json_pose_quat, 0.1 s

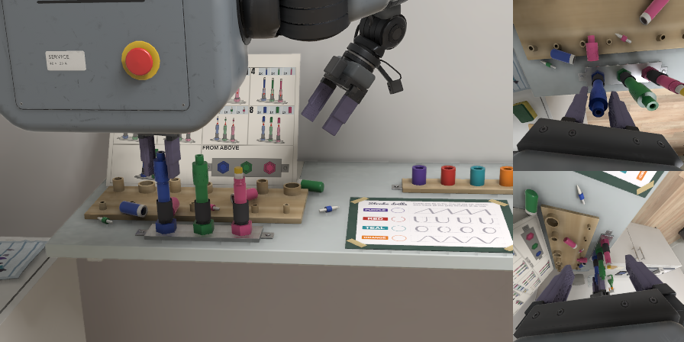R 466 -215 199, -29 54 -79, -88 -48 0, 94. L 359 71 131, 0 -1 -100, -23 -97 1, 39. Base. Camera -1018 -364 621, 93 17 -33, 17 -98 -4
{"right": {"position": [0.466, -0.215, 0.199], "rotation": [0.168, -0.813, 0.483, 0.279], "gripper": 0.094}, "left": {"position": [0.359, 0.071, 0.131], "rotation": [0.004, 0.993, -0.116, 0.001], "gripper": 0.039}, "base": [0.000, 0.000, 0.000]}

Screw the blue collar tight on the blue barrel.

{"left": {"position": [0.359, 0.071, 0.132], "rotation": [0.003, 0.994, 0.110, 0.002]}}
